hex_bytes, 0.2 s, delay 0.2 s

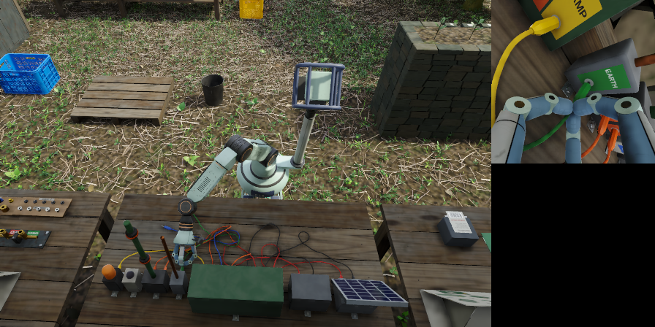R -271 1320 613, -6 57 -82, -87 -43 -23, 1, tips 0 -9 134, 7 4 133, -8 5 134. Base. Camera 1359, 0 74 67, 100 0 0

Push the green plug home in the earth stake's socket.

834820847800800800FFF80081C7F37E87F67E381B7F47E8800800800
